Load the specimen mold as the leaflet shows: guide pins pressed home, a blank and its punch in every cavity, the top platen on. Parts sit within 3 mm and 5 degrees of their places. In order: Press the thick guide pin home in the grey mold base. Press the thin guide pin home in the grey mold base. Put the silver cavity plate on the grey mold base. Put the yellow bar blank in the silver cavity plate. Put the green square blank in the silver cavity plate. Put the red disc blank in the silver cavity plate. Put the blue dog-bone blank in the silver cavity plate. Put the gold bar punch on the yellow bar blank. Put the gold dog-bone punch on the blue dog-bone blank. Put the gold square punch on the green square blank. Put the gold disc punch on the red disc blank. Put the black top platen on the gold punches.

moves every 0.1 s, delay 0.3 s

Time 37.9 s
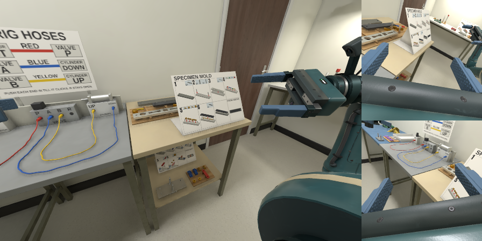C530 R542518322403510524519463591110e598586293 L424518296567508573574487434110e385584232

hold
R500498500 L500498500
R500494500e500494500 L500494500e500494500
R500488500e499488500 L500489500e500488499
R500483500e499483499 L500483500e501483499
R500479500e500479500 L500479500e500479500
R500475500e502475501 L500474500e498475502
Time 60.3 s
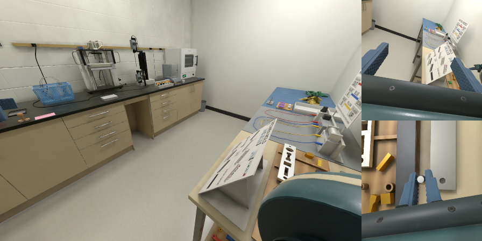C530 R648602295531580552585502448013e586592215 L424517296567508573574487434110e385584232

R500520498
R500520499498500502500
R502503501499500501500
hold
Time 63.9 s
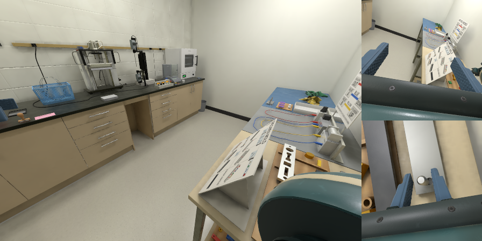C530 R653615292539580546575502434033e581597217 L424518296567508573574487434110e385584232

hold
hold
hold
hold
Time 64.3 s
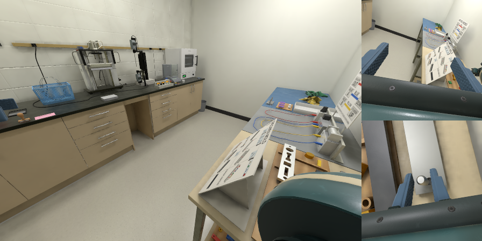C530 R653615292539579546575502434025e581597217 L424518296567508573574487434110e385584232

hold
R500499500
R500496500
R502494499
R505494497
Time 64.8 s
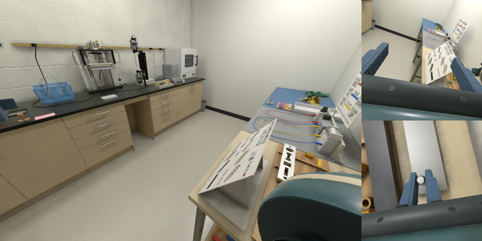C530 R653615292539579546575501434014e581597217 L424518296567508573574487434110e385584232

R505495496
R502498498
hold
R500501500
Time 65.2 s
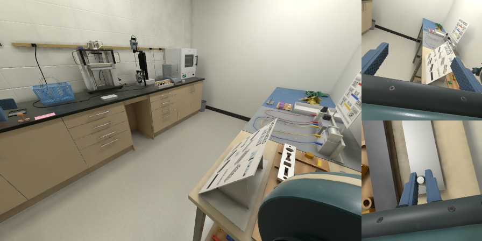C530 R654613291539580546575502434014e582596216 L424518296567508573574487434110e385584232

hold
hold
hold
R500500500
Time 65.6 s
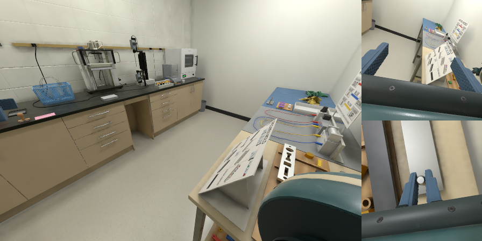C530 R655613291539580546575501434014e582596216 L424518296567508573574487434110e385584232

R500502500499500500500
R500503500499500499500
R500503500499500499500
R500503500
R500504500
R500505500
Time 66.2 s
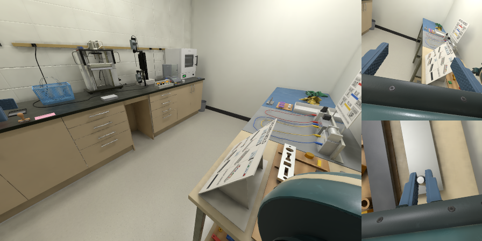C530 R655614291540580545575500434014e582596216 L424518296567508573574487434110e385584232

R500505500
R500505501
R500506501
R500507501
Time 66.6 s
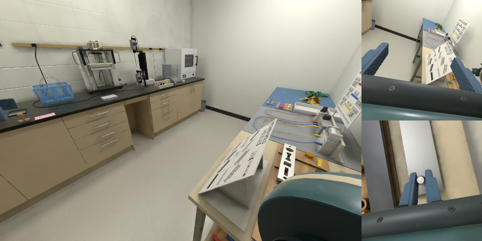C530 R655616291540580545575500434014e581597216 L424518296567508573574487434110e385584232

R500508501
R500509501
R500510501
R500510500
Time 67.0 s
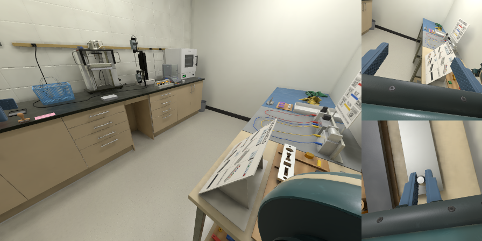C530 R655617291540580545575500434014e581597216 L424518296567508573574487434110e385584232

R500513501
R501501501
hold
hold
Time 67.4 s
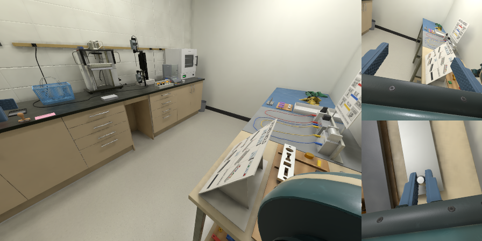C530 R655618291541579545575499434014e581598217 L424518296567508573574487434110e386584232

hold
hold
hold
hold
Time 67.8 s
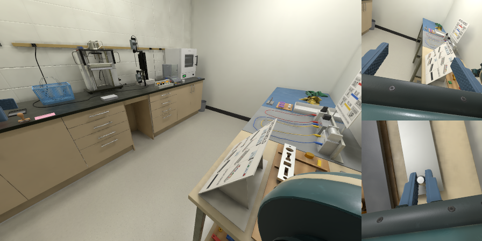C530 R655618291540580545575500434014e581597216 L424518296567508573574487434110e385584232

R500500501
hold
hold
R500499500
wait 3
R500499501500500500515
R500499501500500500512
hold
hold
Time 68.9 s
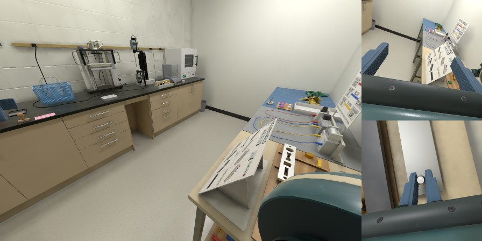C530 R655618291540580545575500434014e581597216 L424517296567508573574487434110e385584232

R500500499
hold
R500496500
R500489500
R498479501500499500500
R496469503501497499500
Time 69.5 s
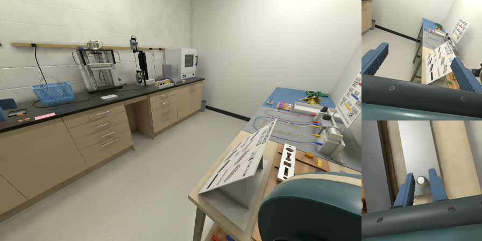C530 R655618291540580545575500434026e581597216 L424518296567508573574487434110e385584232

R486470512502493499500
R469480525503487498500
R458490533503483498500
R454495535504482498500e493509505
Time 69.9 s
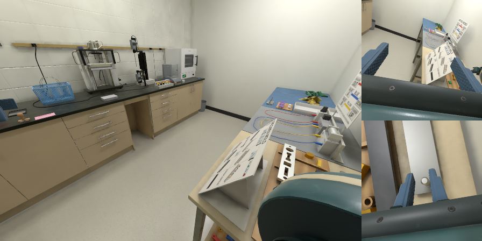C530 R654609291540579546576500435026e584594215 L424518296567508573574487434110e385584232

R453498535505481498500e492511507
R453499535505481499500e494509508
R454500534505482499500e497508509
R457501532504483499500
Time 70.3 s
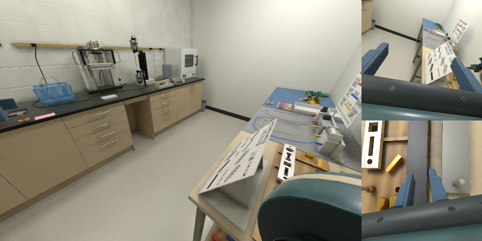C530 R637603304530576558589500455026e583595216 L424518296567508573574487434110e385584232

R461502528504485500500
R467502523504487500500
R476503517503490500500
R484505512502493500500
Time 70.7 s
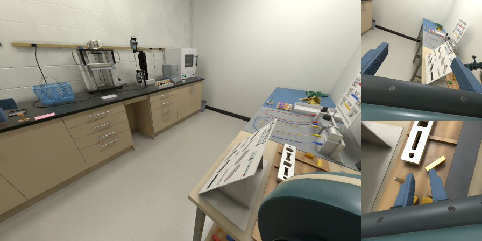C530 R617603319514571569598500480026e582599220 L424517296567508573574487434110e385584232

R491505507501496500500
hold
hold
hold
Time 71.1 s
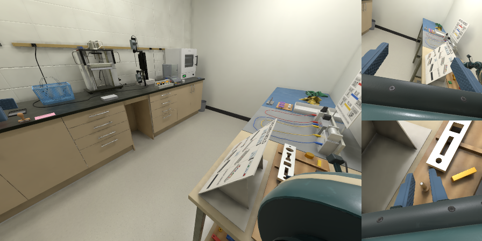C530 R605604327503568573600500496026e581601223 L424517296567508573574487434110e385584232

R500500500
R500501500
R499509500500500501500
R499518501
R500522501501500501500
R500522500
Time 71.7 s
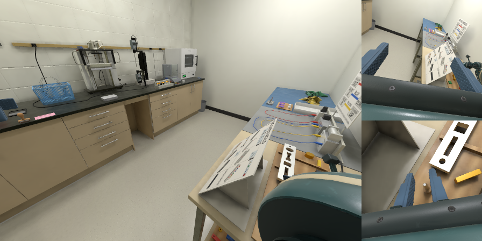C530 R604605327502568574600500497026e581601223 L424517296567508573574487434110e385584232

R500518499500500500500
R500513499
R500507500
hold
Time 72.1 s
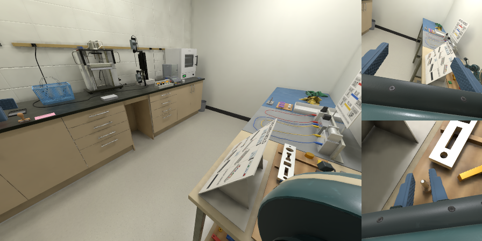C530 R604614327501567574600502497026e576603221 L424517296567508573574487434110e385584232

hold
hold
R500500500500500500474
hold
hold
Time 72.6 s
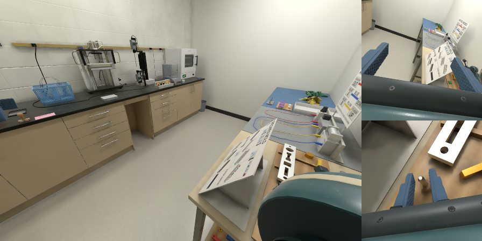C530 R604618327501567574600502497026e574604221 L424517296567508573574487434110e385584232

hold
hold
hold
R499495500
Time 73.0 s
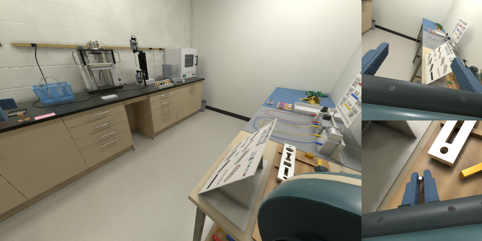C530 R604618327501567574600502497008e574604221 L424517296567508573574487434110e385584232

R500487500
R507480499
R520478498
R537479498500499500500
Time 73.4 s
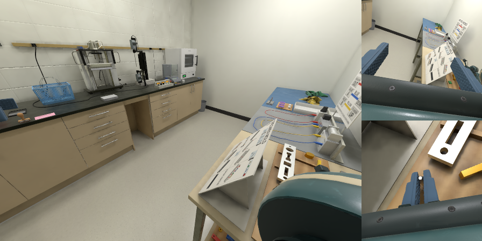C530 R604616327501567574600501497008e575604221 L424517296567508573574487434110e385584232

R548479498500498500500e530485511
R552480499500498500500e530485514
R554479500500498500500
R555479502
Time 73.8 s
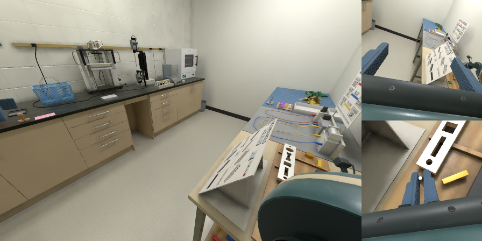C530 R615607327500568574600502499008e584600223 L424517296567508573574487434110e385584232

R554479504
R555481508501504499500
R556485512501509499500
R557491515500515499500
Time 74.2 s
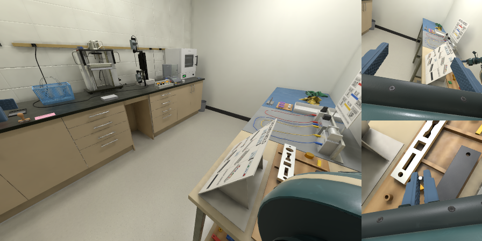C530 R640598327497568574600503501008e598591230 L424518296567508573574487434110e385584232

R556500518499521499500e515488528
R552508517500525499500
R546514515500528499500
R541517513500529499500
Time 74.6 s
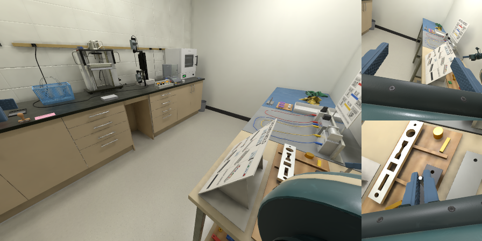C530 R664592333510567573599502485008e609582241 L424518296567508573574487434110e385584232

R537519511500529499500
R534521509500528500500
R532523508500527500500
R529522507500524499500
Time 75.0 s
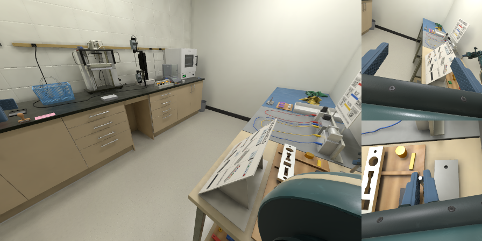C530 R684598340538567563585502447008e612580251 L424518296567508573574487434110e385584232

R525520506499520499500
R520517505499515499500e502489526
R515513504500510499500e504487518
R510509502500507499500e503489511
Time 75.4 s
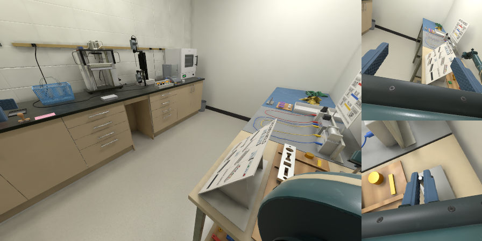C530 R698608343558568545559502420008e613578263 L424518296567508573574487434110e385584232

hold
R500500500
hold
hold
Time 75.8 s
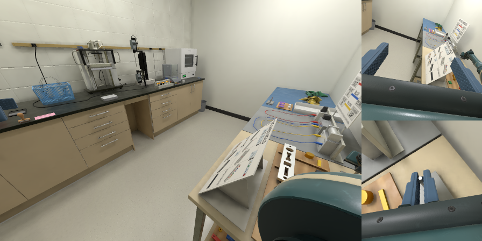C530 R704612345565567536547501412008e615573272 L424517296567508573574487434110e385584232

R500501500
R500502500
R501502500499500499500e502495500
R501502499e503494499
R500503499e502497499
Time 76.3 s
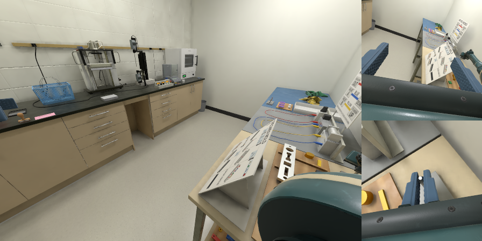C530 R704613345565567536547501412008e615572273 L424517296567508573574487434110e385584232

R500505500
R500505501
R500505501
R500507500
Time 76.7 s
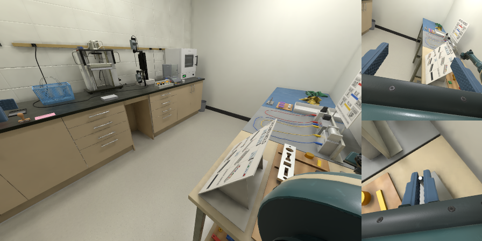C530 R704614344565567535547500412008e615571272 L424518296567508573574487434110e385584232

R500507501
R500507501
R500508501
R500510501
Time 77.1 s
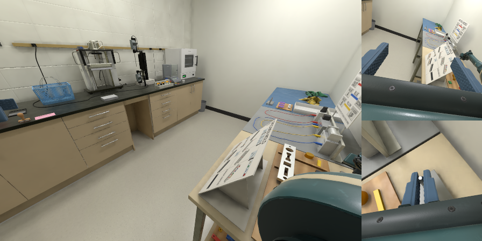C530 R705616345566567535547500412008e615572273 L424518296567508573574487434110e385584232

R500510501
R500511500
R500514500
R501503501500500501500
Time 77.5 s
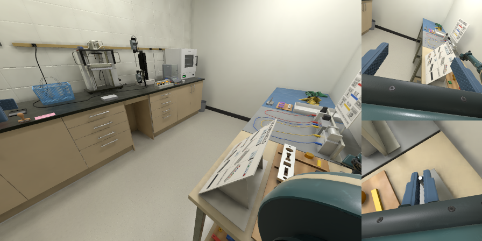C530 R705618345566567535547499412008e615572274 L424518296567508573574487434110e386584232

hold
hold
hold
hold
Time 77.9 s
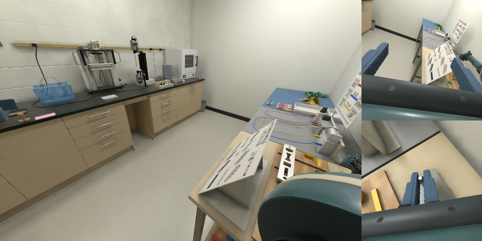C530 R705618345567566535547499412008e615572274 L424518296567508573574487434110e386585232

hold
R500502501501500501500
hold
hold
hold
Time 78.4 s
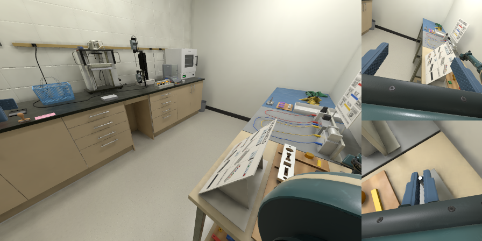C530 R705618345566567535547499412008e615572274 L424518296567508573574487434110e385584232

R500500501
R500499501
hold
hold
R500499501501500500540
